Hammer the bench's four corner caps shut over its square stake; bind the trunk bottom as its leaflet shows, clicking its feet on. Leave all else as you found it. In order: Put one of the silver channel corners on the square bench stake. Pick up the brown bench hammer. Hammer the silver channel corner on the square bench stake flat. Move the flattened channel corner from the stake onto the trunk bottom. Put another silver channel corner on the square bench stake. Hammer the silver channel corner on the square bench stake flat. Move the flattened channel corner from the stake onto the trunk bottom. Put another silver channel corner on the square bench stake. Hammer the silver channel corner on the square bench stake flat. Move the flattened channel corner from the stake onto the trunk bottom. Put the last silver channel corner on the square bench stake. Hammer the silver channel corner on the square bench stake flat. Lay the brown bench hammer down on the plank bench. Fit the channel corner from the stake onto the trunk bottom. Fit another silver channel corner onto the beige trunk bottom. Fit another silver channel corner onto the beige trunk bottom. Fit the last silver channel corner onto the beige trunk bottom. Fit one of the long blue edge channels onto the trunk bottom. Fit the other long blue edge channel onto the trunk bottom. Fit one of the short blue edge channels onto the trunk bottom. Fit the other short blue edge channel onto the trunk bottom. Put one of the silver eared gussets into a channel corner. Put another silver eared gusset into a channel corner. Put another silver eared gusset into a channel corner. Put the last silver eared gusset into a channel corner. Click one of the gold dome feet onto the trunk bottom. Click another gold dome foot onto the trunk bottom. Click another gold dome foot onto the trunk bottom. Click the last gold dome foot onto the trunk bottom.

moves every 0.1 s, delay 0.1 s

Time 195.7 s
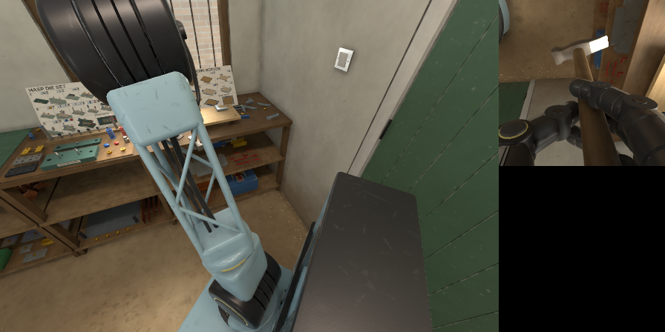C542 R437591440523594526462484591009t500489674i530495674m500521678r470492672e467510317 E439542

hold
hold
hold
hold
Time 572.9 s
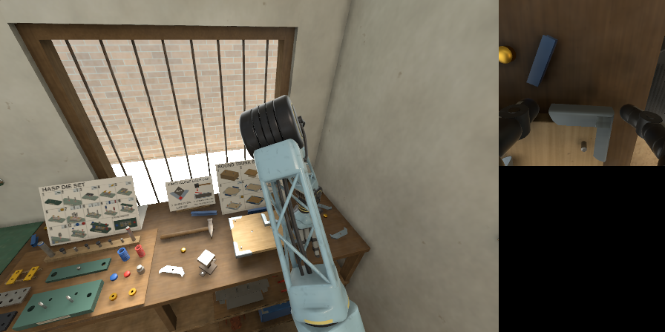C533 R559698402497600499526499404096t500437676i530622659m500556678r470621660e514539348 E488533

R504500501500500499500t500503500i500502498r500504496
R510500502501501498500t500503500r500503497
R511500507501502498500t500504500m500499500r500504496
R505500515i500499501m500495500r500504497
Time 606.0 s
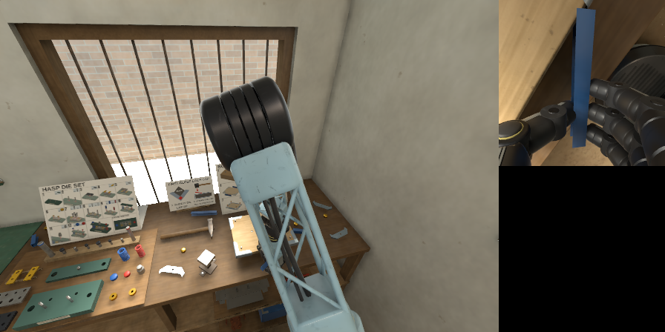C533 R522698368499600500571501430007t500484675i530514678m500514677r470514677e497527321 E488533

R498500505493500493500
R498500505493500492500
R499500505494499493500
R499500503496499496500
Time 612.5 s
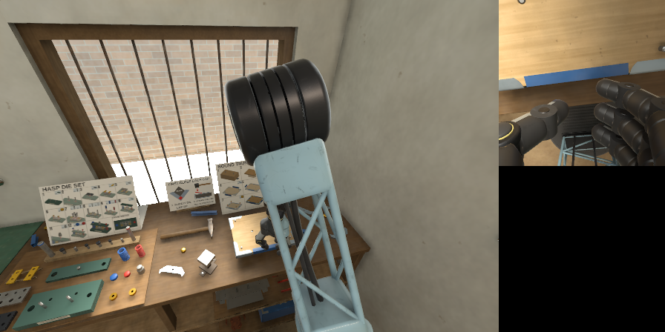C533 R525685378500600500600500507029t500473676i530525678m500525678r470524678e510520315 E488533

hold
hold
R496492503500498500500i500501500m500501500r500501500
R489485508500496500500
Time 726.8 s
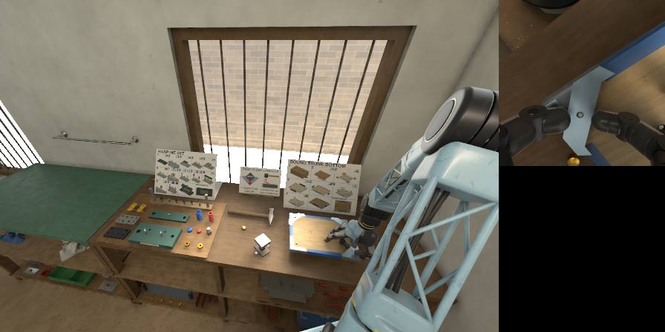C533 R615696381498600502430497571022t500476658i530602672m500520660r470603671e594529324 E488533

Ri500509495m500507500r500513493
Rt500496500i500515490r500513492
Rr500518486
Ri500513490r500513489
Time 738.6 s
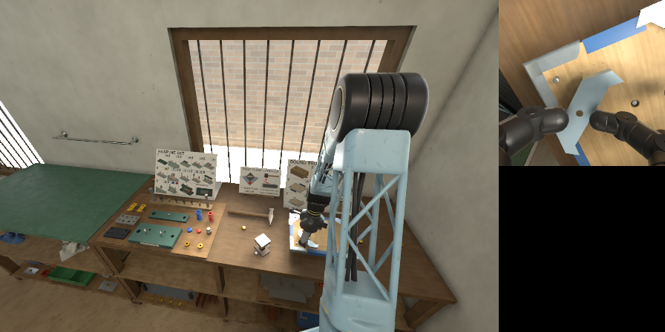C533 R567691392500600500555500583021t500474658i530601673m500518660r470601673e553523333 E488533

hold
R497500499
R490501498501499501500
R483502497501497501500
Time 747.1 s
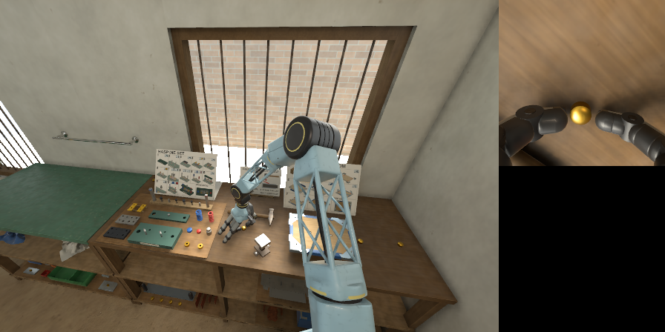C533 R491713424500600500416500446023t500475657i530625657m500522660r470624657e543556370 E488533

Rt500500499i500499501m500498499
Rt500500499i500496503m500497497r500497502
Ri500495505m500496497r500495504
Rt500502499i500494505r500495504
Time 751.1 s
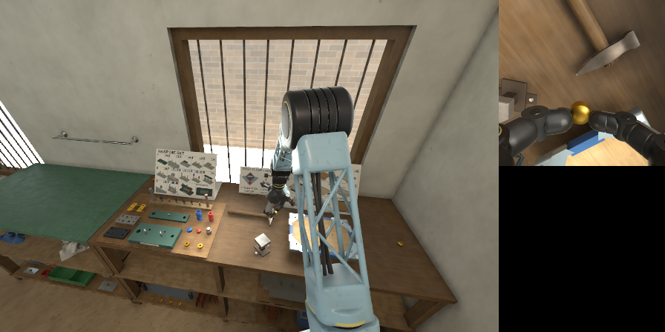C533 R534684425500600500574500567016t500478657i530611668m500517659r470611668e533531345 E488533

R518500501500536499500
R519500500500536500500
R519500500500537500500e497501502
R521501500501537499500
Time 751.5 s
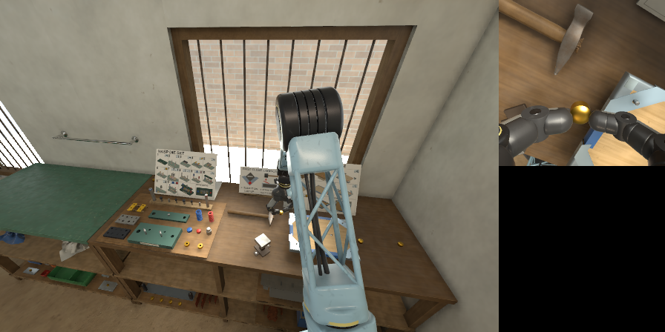C533 R543684425500600500599500513016t500478657i530611668m500517659r470611668e530532345 E488533

R521501500501536499500
R522501500500536499500
R524501501500536500500
R524502501500534500500
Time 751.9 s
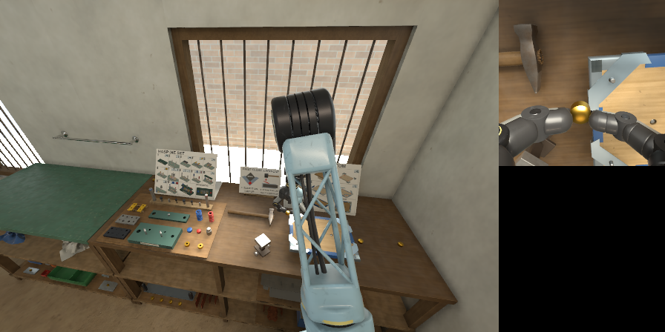C533 R552684426500600500592500461016t500478657i530611668m500517659r470611668e527534347 E488533

R522504500500529499500
R514509500500520499500
R507513500500512500500
R502510500500505500500
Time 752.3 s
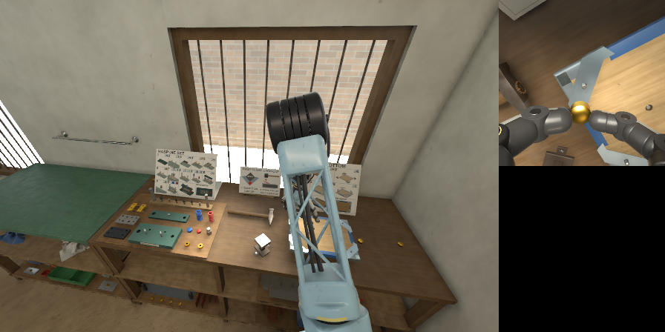C533 R558688426500600500575500434016t500478657i530611668m500517659r470611668e526537351 E488533

R501504500t500503500m500495498
hold
R500500500500500500500
R501501501
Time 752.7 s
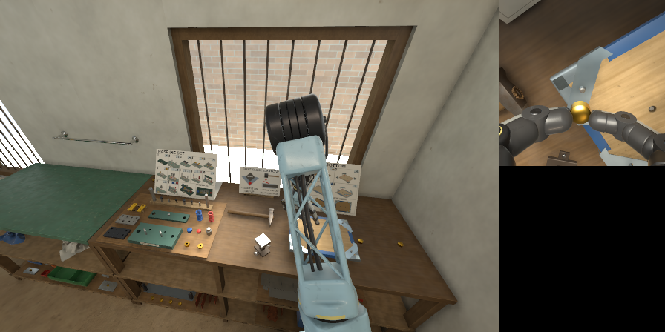C533 R558689426500600500574500433016t500478658i530611668m500517660r470611668e526538351 E488533

R505503504
R509506507499500499500
R508508507
R504509504
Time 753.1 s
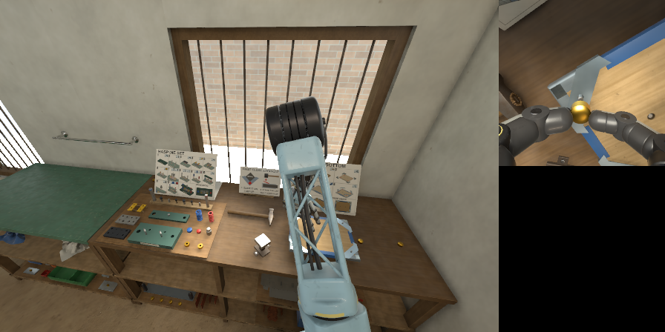C533 R561691428501600499574498433016t500478658i530611668m500517660r470611668e526541354 E488533

R501507501
R501507500
R500507500
R500507500
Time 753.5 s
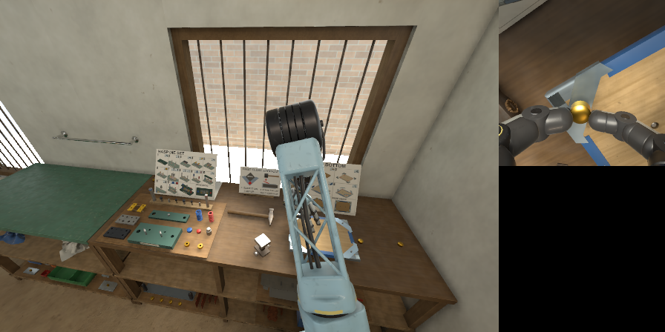C533 R562694429501600499574498433016t500478658i530611668m500517660r470611668e527542356 E488533

R501504500
hold
R500501500
hold
Rt500503499i500501499r500501499
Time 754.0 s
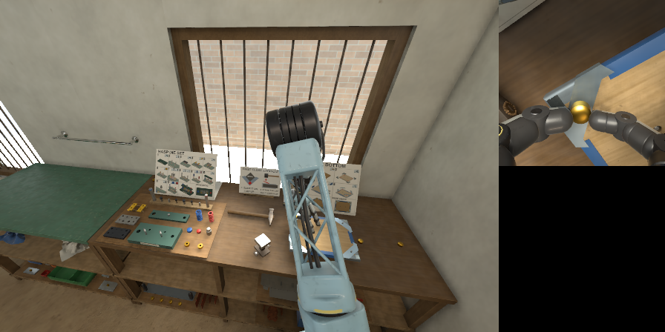C533 R562695429501600499574499433016t500479658i530612667m500518660r470612667e527543357 E488533

Ri500503498r500503498
Ri500504497r500504497
R500504500i500504497r500504497
R500507500
R500509500i500502498r500502498
R500511499
hold
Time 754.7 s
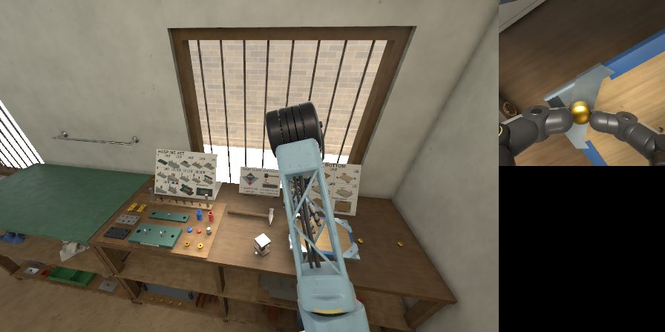C533 R562696429501600499574499433016t500479657i530615664m500518659r470615664e527544358 E488533

R500508498499500500500
R500505498
R500502498
R499500498
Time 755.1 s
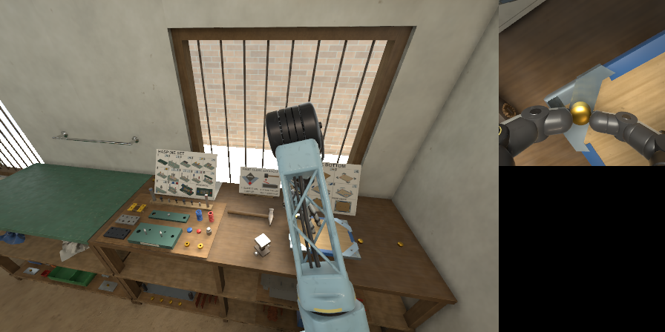C533 R562696429501600499574499433016t500478657i530616663m500518658r470616664e527544358 E488533

R500499499
R501500499
hold
R500500499
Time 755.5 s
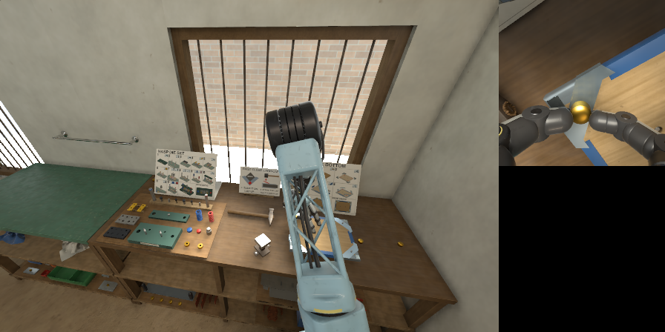C533 R562695429501600499574498433016t500478658i530616663m500518660r470616663e527543357 E488533

Rt500503499i500501500r500501500
hold
Ri500499501r500499501
hold
R501497500i500497502r500497502
R500494499i500496503r500496502
R499490499i500495504r500495503
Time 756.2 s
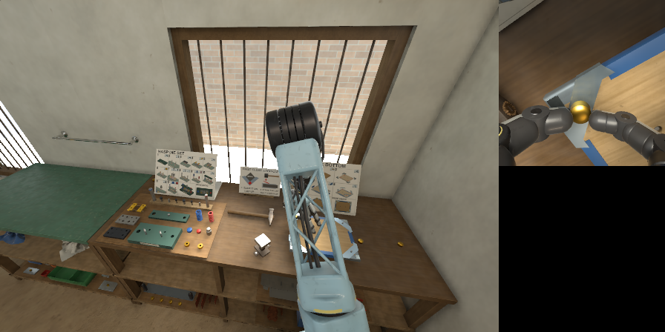C533 R562695429501600498574498433016t500478658i530615665m500517660r470615665e527543356 E488533

R497488498i500494504r500494504
R495485496i500494504r500494504
R494485495r500494504
R495488495i500496502r500495503
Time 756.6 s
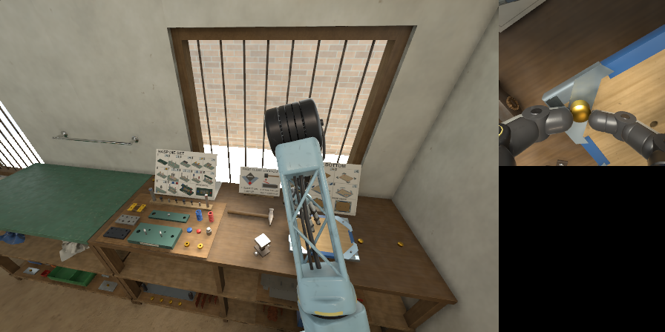C533 R561690427501600498574498433015t500479658i530608669m500517660r470608669e526539353 E488533

R498495498t500501500i500515489m500502501r500515489
Rr500516489
Rt500500501i500515488m500503502r500514490
R502499499t500498500m500503501r500508494
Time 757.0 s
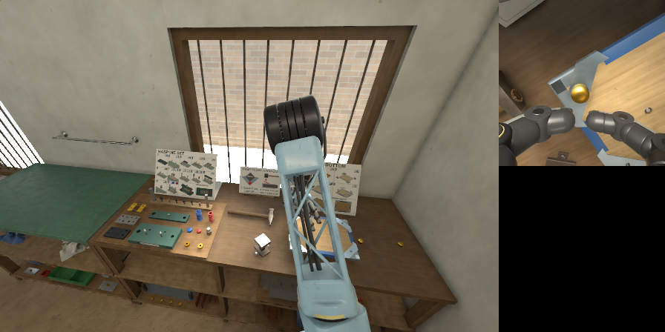C533 R560688427501600498574498433012t500481658i530620661m500516659r470619662e525539352 E488533

R506492498500497500500t500495500m500506500
R512486497500493500500t500492500m500509500
R524486493500487500500t500492500m500508500
R536493489500480500500i500501500
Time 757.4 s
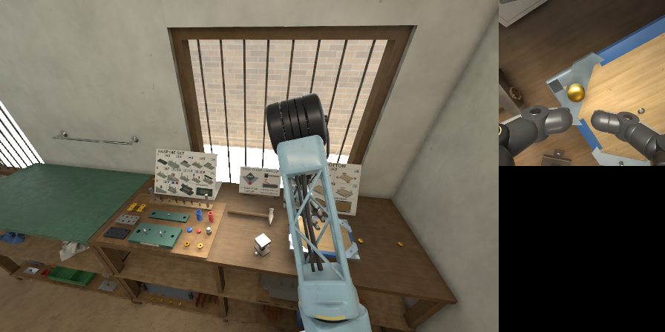C533 R563684426501600499579498438025t500475658i530624657m500523660r470625657e529536350 E488533

R545498487500472501500
R548499487500467501500
R548499487500465501500
R545499487500465501500
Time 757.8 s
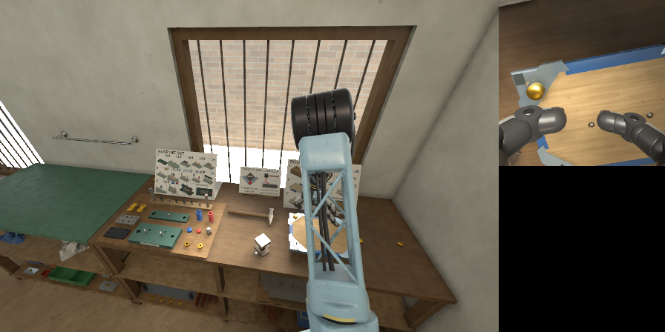C533 R581683421501600499597499475032t500471658i530625656m500526660r470625657e545533348 E488533

R544499487500465500500
R543500487500465500500
R543501488500465501500
R544500488500465501500
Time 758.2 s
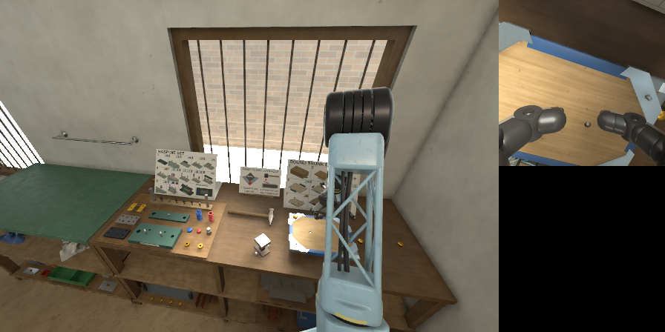C533 R597683417501600500598499520032t500471658i530625657m500526660r470625657e557532346 E488533

R544500487500465501500
R543500487500464500500
R545502487500464500500
R547504487500465500500
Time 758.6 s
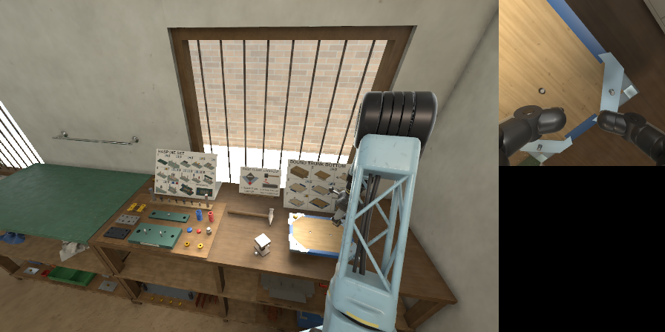C533 R618683411501600500571499570032t500471658i530625657m500526660r470625657e576533341 E488533

R547512487500466501500
R544521487500469501500
R533532490500476500500
R520537494500484500500
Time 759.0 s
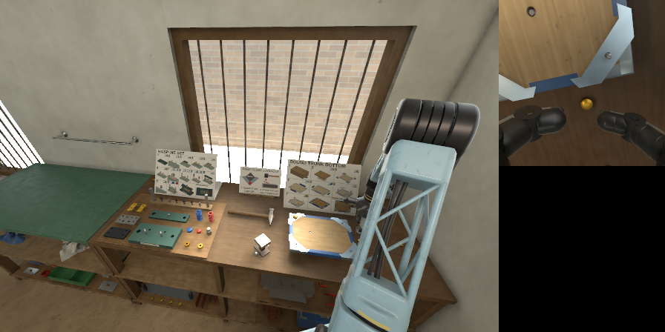C533 R635688407500600500536500593032t500471658i530625657m500526660r470625657e589537340 E488533

R508535498500492500500
R503527499
R500515499
hold
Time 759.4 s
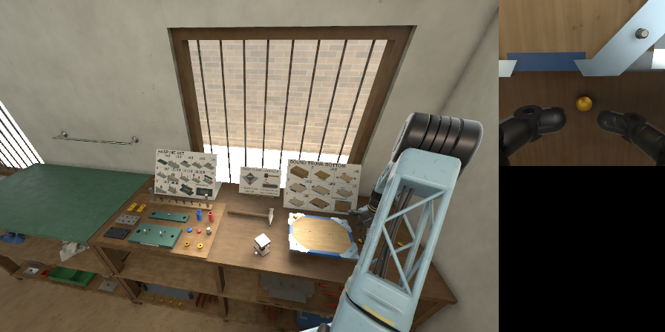C533 R640703405499600499521501598032t500471658i530625657m500526660r470625657e598545345 E488533

hold
hold
R499500501
hold
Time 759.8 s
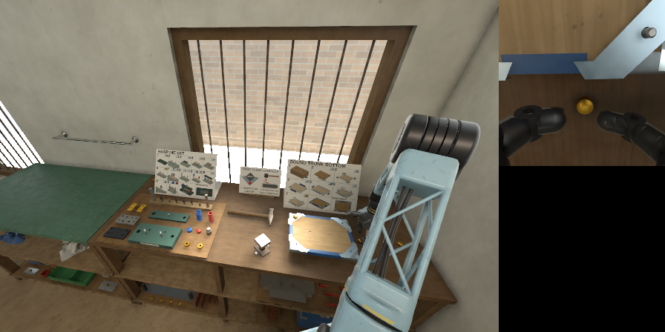C533 R640703405500600500522500598032t500471658i530625657m500526660r470625657e598545345 E488533

hold
R499500501
hold
hold
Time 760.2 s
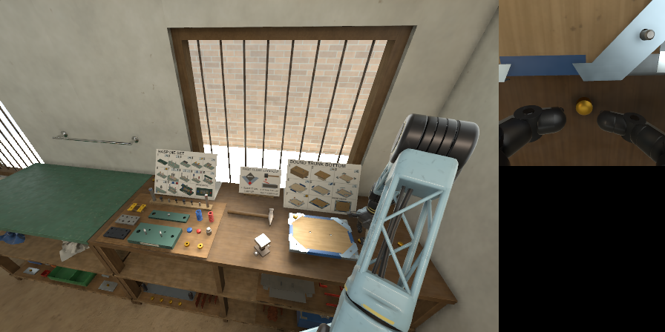C533 R640703406500600500522500598032t500471658i530625657m500526660r470625657e598545345 E488533

hold
R505509500
R510518500
R509520500
R505515500
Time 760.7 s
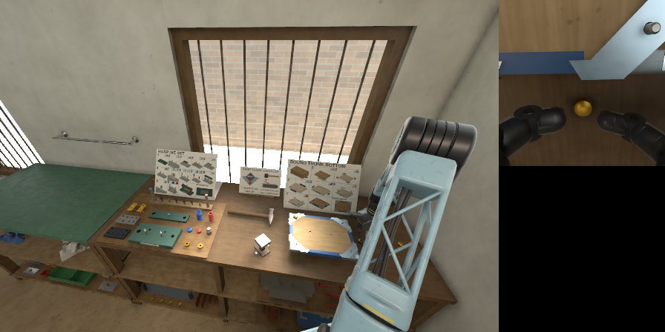C533 R642708406500600500522501598032t500471658i530625657m500526660r470625657e601549347 E488533

R501511499
R501510500
R501506500
Rt500503500m500498500
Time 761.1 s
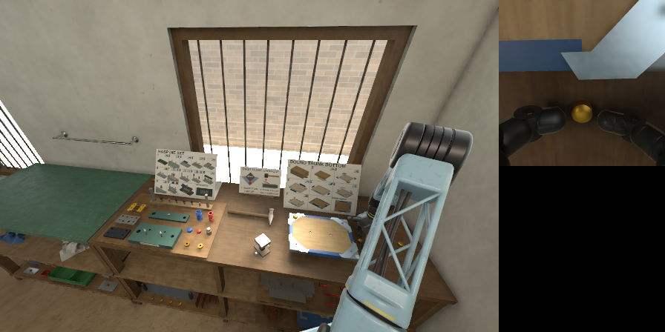C533 R643713406499600500522501598032t500471658i530625657m500526660r470625657e602552349 E488533

R500500499t500507500m500495500
Rt500510500m500492500
Rt500510500m500490500
Rt500499500i500499500m500498499r500499500
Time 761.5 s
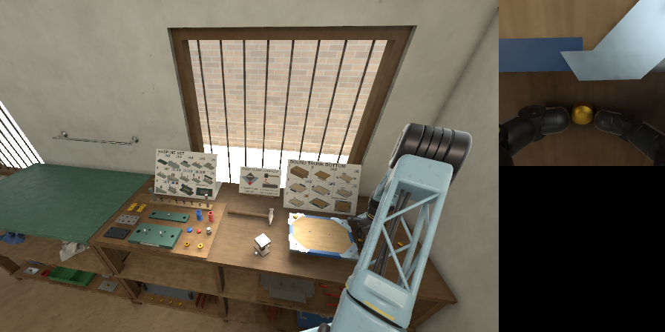C533 R643713406500600500522500598022t500477658i530625657m500522660r470625657e602552349 E488533

Rt500500498i500497503m500495497r500497503
Rt500503497i500493506m500492495r500493506
R499500501t500505497i500492506m500491496r500493506
Rt500506498i500491507r500490508
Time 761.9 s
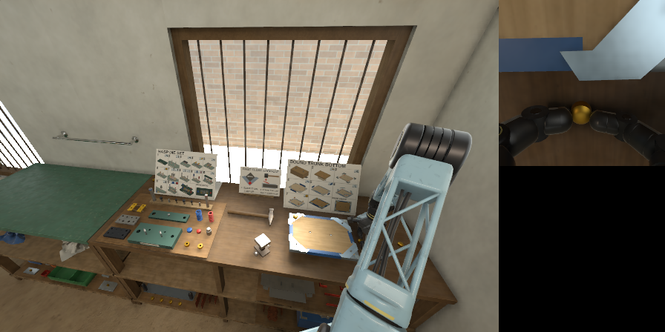C533 R643713406500600500522500598017t500478657i530619662m500518659r470620661e602552349 E488533

R500500500i500492506r500492506
Ri500492505
Rt500506497i500494504r500497502
Ri500495503m500491496
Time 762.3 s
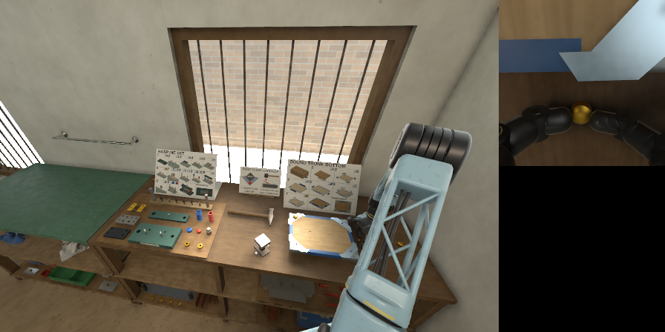C533 R643713406500600500522500598016t500478658i530610669m500518659r470610669e602552349 E488533

R499497500i500493504r500498501
R500493499
R500490499
R501487500t500507497i500495503
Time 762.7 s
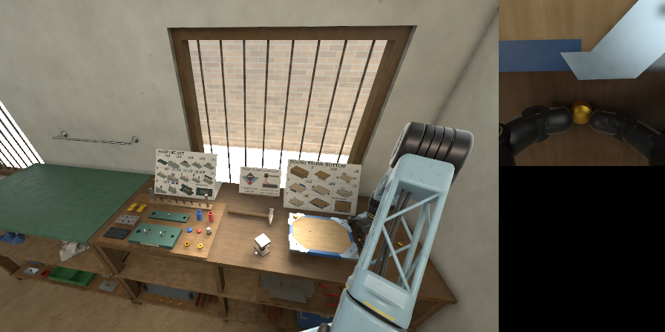C533 R643711406500600500522500598016t500478658i530604672m500518659r470605672e602551348 E488533

R500480500
R499471500500499500500
R495461497500496500500
R492454494500490500500
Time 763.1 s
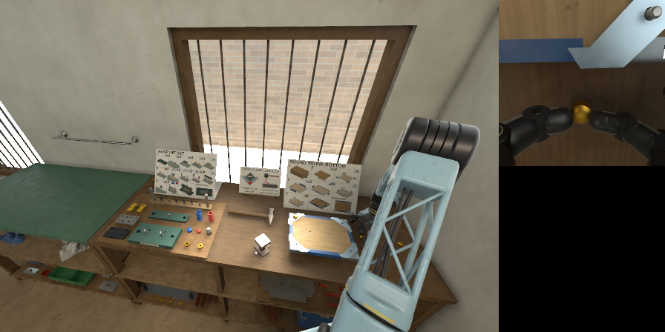C533 R643701406500600500521500598016t500479658i530599675m500518659r470603673e598544342 E488533

R485458487500480500500
R479466481499471500500
R473479477499465501500e495477468
R471489476499464501500e498481470
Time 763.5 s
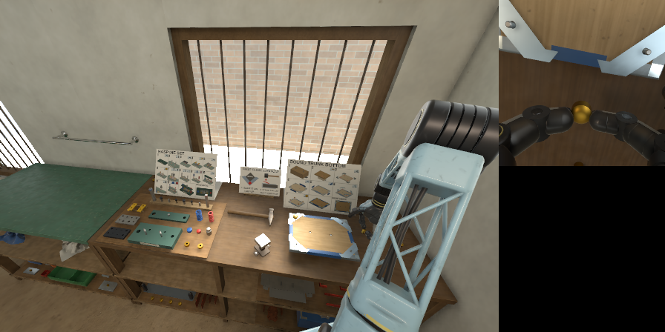C533 R636686400501600500489500599016t500479658i530599675m500518659r470603673e593532330 E488533

R470497474499464501500
R470500474500466501500
R471502475500470501500
R475504477500475501500
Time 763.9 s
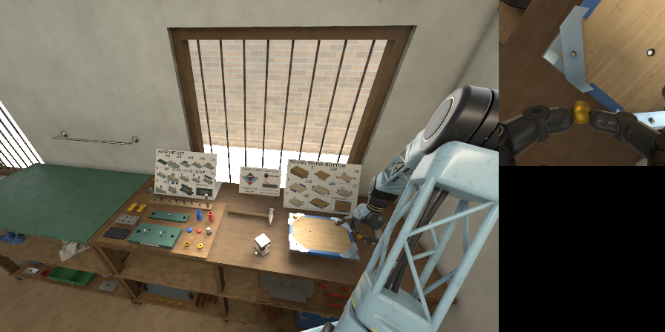C533 R624684389500600500442500582016t500479658i530599675m500518659r470603673e592526320 E488533

R483510486499483500500
R491514493499491500500
R497511498
R500505499500500501500
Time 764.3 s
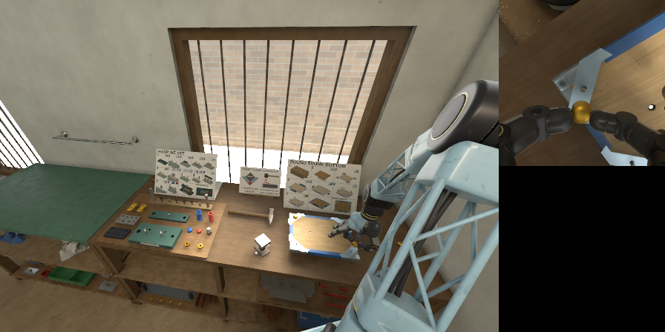C533 R618688384501600500426501568016t500479658i530599675m500518659r470603673e592526319 E488533

R500500499
hold
hold
hold
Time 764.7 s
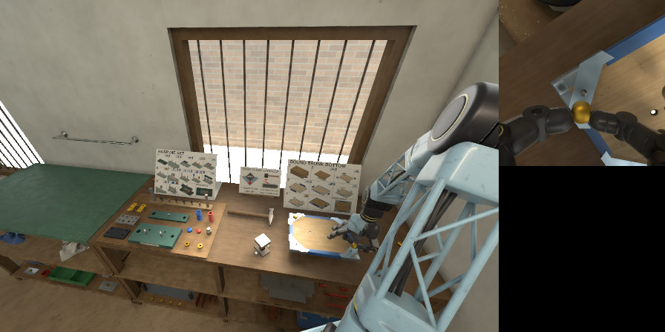C533 R618689383500600500426500567016t500479658i530599675m500518659r470603673e593526320 E488533

hold
R501500499
hold
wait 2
R495502498499500498500
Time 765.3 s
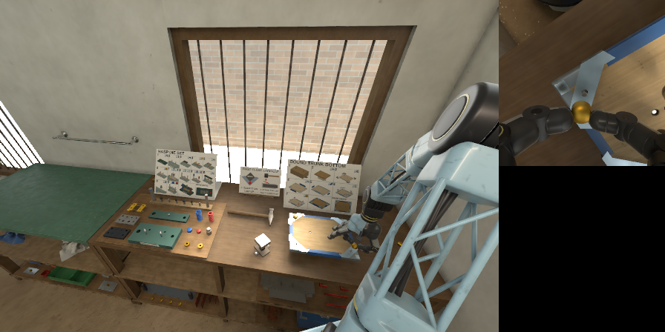C533 R618689383500600500426500568016t500479658i530599675m500518659r470603673e593526320 E488533

R491506495498500497500
R491508496
R496508497499500499500
R499507499
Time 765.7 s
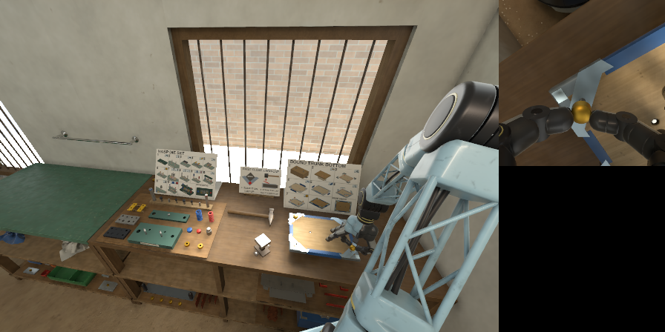C533 R616691381502600498426503568016t500479658i530599675m500518659r470603673e591527322 E488533

R499506500
R500506500
R500506500
hold
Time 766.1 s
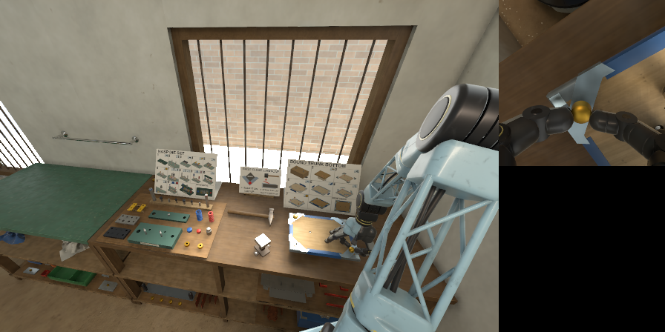C533 R615693381503600498426503568016t500479658i530600675m500518659r470603673e591528324 E488533

hold
hold
Rt500510494i500501499m500485493r500507496
Rt500516491m500477487
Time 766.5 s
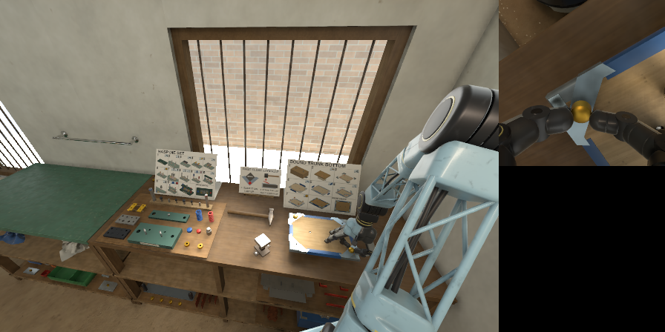C533 R615694382501600499426502567016t500479658i530600675m500518659r470603673e592528323 E488533

R499504500t500517490i500500499m500475486r500505497
R499506500499500498500t500518489i500497501m500475485r500501499
R499508500i500495502m500474485
R500511500i500493503
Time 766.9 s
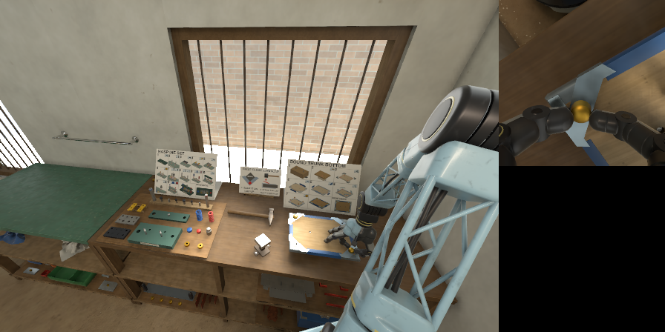C533 R615695382502600499426502568016t500479659i530602673m500518660r470608671e593528324 E488533

R500512500t500518489m500474484r500501499
hold
R499509501i500494503
R499507501
